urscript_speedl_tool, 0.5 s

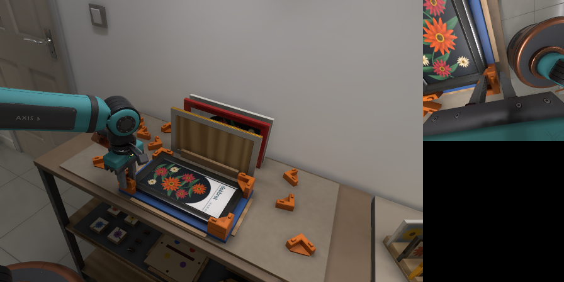R -208 576 587, -1 100 0, -47 0 -88, 29. Camera 645, 4 57 82, 100 -8 0

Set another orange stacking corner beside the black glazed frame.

speedl(in_tool([-0.011, -0.002, -0.055, 0.00, 0.01, 0.00]), a=5)
rq_move(188)
